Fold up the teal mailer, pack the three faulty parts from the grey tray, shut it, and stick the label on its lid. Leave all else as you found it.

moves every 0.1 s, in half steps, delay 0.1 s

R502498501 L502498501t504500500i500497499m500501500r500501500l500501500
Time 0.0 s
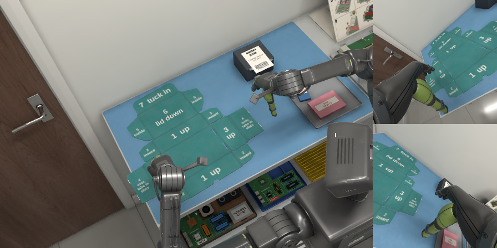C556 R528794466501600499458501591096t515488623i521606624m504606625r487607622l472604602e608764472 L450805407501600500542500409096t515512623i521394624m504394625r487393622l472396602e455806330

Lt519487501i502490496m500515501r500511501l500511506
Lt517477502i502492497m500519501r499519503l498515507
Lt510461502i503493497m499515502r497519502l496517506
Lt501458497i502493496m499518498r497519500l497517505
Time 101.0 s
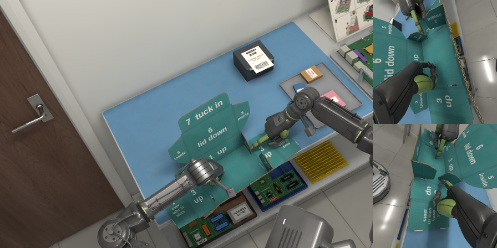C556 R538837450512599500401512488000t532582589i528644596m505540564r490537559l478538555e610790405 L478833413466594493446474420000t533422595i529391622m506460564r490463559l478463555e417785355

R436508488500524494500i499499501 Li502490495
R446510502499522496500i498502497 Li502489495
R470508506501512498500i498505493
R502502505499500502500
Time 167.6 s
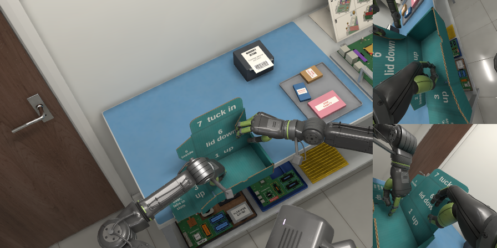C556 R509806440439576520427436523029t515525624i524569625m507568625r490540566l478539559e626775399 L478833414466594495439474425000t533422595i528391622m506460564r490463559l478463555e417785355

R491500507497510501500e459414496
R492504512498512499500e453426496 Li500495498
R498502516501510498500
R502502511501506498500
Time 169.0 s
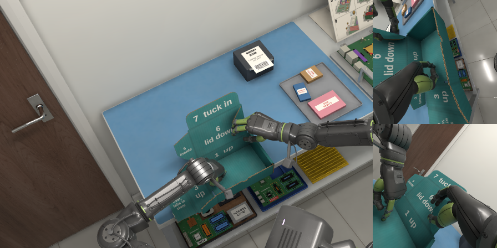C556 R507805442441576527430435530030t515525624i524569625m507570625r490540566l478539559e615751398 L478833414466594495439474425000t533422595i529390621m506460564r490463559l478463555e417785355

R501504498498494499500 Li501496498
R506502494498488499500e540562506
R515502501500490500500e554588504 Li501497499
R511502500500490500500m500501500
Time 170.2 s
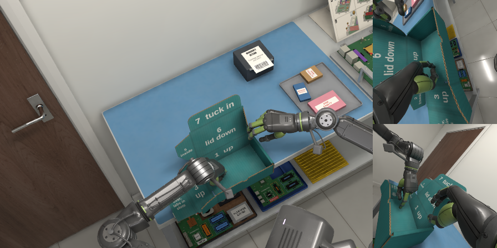C556 R520806439436577505423436503029t515525624i524569625m506569625r490540566l478539559e629797396 L478833414466594495439474425000t533422595i528390621m506460564r490463559l478463555e417785355

R528506516498478499500
R531504509498484499500 Li501496499
R532500486499504496500
R536496464501522492500
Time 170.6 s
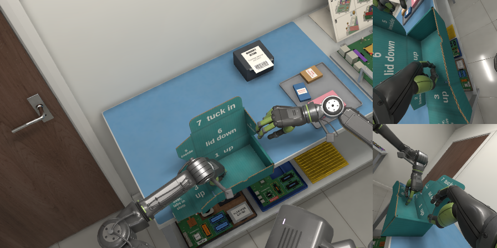C556 R526807441436577495424436492029t515525624i524569625m506569625r490540566l478539559e626799396 L478833414466594495439474425000t533422595i529390621m506460564r490463559l478463555e417784355

R539494454499530491500
R533494461500526494500
R516496478499514496500
Li501496498
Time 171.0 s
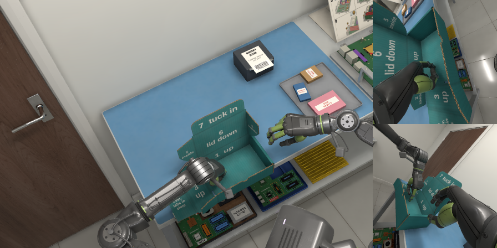C556 R535806433441580506420440506029t515525624i524569625m506569625r490540566l478539559e641794387 L478833414466594495439474425000t533422595i529390622m506460564r490463559l478463555e417785355

hold
R499502504500500500500
hold
hold
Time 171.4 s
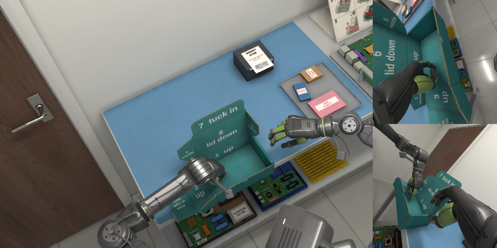C556 R536806432442581507419441508029t515525624i524569625m506569625r490540566l478539559e642794386 L478833414466594495439474425000t533422595i529390621m506460564r490463559l478463555e417785355

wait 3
R499500504
hold
hold
R479506486497512490500t500499500i500501500m500501500
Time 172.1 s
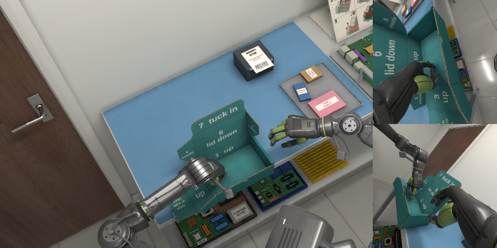C556 R536806432442581507420441508029t515525624i524569625m506569625r490540566l478539559e642794386 L478833414466594495439474425000t533422595i529390621m506460564r490463559l478463555e417785355

R462508470496524482500e501440509 L494518498
R459506465496528482500e498422512 L495502496e509500512
R463506468495526483500 L495484496e507488511
R462506470494526481500 L472472490492498497500e484482479
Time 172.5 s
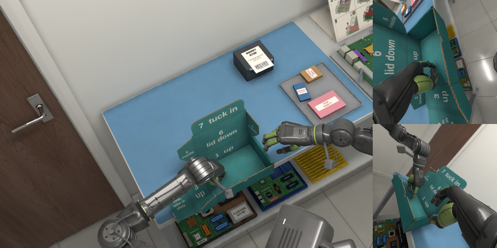C556 R531808428450586512416449518030t514524624i524570625m506570625r490540566l478539559e642783387 L478833414465594495440473425000t533422595i529389621m506460564r490463559l478463555e417785355

R461504472492526480500 L430466471492500480500i500502501
R458504475490528480500 L398472458492500469500i499503501
R455502482489528477500 L390478457494502468500i499503501
R457506489487526476500 L390492468499508472500
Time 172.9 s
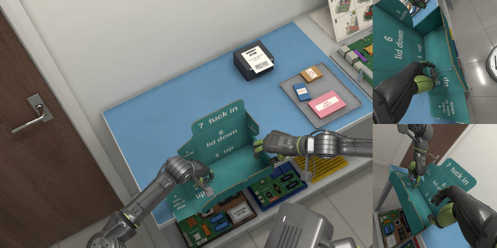C556 R524811423466593515415463537031t514524624i524570625m506570625r490540566l478539559e634775394 L468828410473596489438474426000t533422595i529388620m506460564r490463559l478463555e408783342

R460512492485526476500 L391512483510516478500
R464518500483522475500 L393524492517520483500
R466522507481518474500 L391526491519520483500
R468530512480516474500 L420518493513516488500
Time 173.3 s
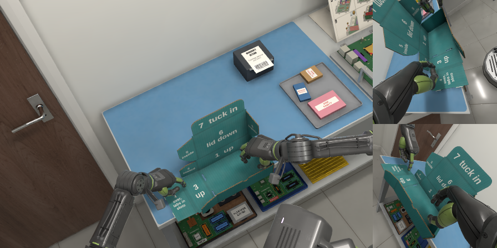C556 R515813420487599510419484556031t514524624i524570626m506570625r490540566l478539559e616769403 L444828405493599493428490432000t533422595i529390621m506460564r490463559l478463555e402785321

R469536515479516476500 L467506497506508496500
R472554520479512476500e418502516 L498498499
R473580522477510475500
R481578517483506481500
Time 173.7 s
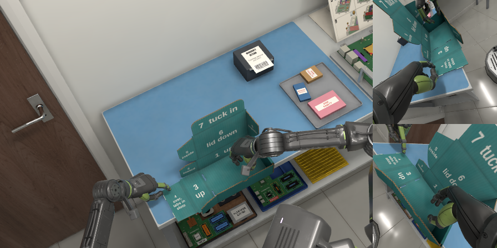C556 R508821423507600494426509566031t514524624i524570626m506570625r490540566l478539559e599768407 L431832404501600501421501438000t533422595i528390621m506460564r490463559l478463555e401786316

R493552508494502492500
R500530500
R503526497
R503520499
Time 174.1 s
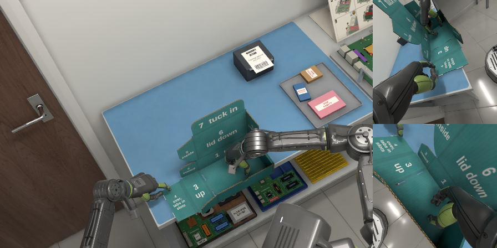C556 R505835426518597484430524567031t514524624i524570626m506570625r490540566l478539559e590774409 L431832404500600500421500438000t533422595i528390621m506460564r490463559l478463555e401786316

R505516498
Ri500503501 L502500501
Ri500504501
Ri500505502m500502501
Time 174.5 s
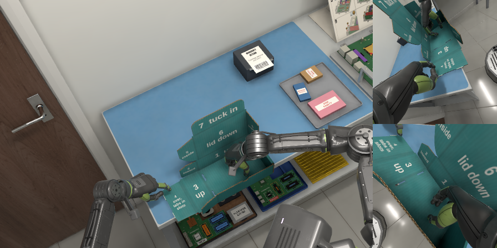C556 R504837426516598485430522567028t514524624i523567624m506569625r490540566l478539559e590775409 L431832404500600501421500438000t533422595i528390621m506460564r490463559l478463555e401786316

Ri500506502
Ri501507502
Rm501503501 L504498501
Ri501508502
hold
